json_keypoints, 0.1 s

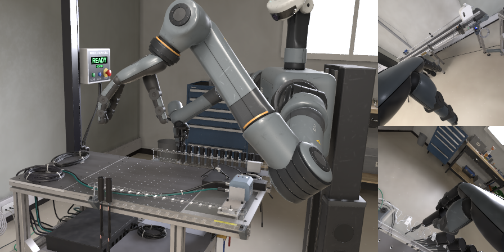R 426 -745 59, 0 -1 -100, -32 -95 1, 18, tips 17 28 123, 25 63 125, 6 62 124, -14 43 56. L 462 393 414, 0 0 -100, -100 0 0, 96, tips 17 13 122, 29 -106 123, 6 -107 125, -18 -107 121. Base. Camera 328 1175 570, 3 -98 -21, -100 -3 3
{"right": {"points": [425.5, -743.5, 178.7, 431.7, -727.3, 58.5, 419.8, -762.9, 58.9], "thumb": [16.7, 28.4, 123.4], "index": [25.0, 63.1, 124.9], "middle": [5.6, 61.9, 124.3], "ring": [-13.5, 42.6, 56.3]}, "left": {"points": [462.0, 392.6, 534.0, 403.9, 392.6, 414.1, 519.9, 392.6, 414.0], "thumb": [16.8, 12.7, 122.0], "index": [29.1, -106.0, 123.5], "middle": [5.6, -106.9, 124.6], "ring": [-18.0, -107.0, 121.0]}, "base": [0.0, 0.0, 0.000]}

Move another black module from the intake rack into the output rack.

{"right": {"points": [430.0, -731.4, 180.1, 433.7, -721.0, 60.0, 426.6, -742.5, 60.1], "thumb": [19.5, 49.8, 116.4], "index": [23.9, 50.9, 120.8], "middle": [5.6, 52.8, 120.3], "ring": [-13.4, 42.2, 56.7]}, "left": {"points": [462.2, 393.2, 533.9, 403.9, 393.2, 414.1, 519.8, 393.2, 413.7]}}
